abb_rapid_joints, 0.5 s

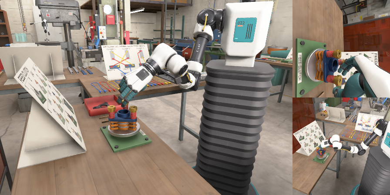R joints 25 6 95 -25 -78 -16, 543 -385 127, -2 -62 -79, 100 -3 0, 39, tips 15 19 124, 23 74 125, 6 74 125, -10 40 66, -22 39 60. Torso joints 396. Base. Camera 1135 -44 373, -87 -38 -33, -40 92 1
MoveAbsJ [25.3,6.4,94.5,-25.2,-78.3,-16.2], vmax, fine, tool0;
g_MoveTo 39.4;
Set_thumb [15.0,19.4,124.3];
Set_index [23.4,73.8,125.1];
Set_middle [6.0,73.9,125.1];
Set_ring [-9.6,40.4,65.7];
Set_little [-21.6,38.7,59.5];
Set_torso [396.5];
Set_base [0.0,0.0,0.0];

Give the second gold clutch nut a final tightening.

MoveAbsJ [26.8,6.5,96.0,-24.9,-80.9,-17.6], vmax, fine, tool0;
g_MoveTo 39.2;
Set_thumb [14.7,19.1,124.3];
Set_index [23.4,74.0,125.7];
Set_middle [5.9,73.9,125.1];
Set_ring [-9.7,40.4,65.9];
Set_little [-20.8,38.8,58.9];
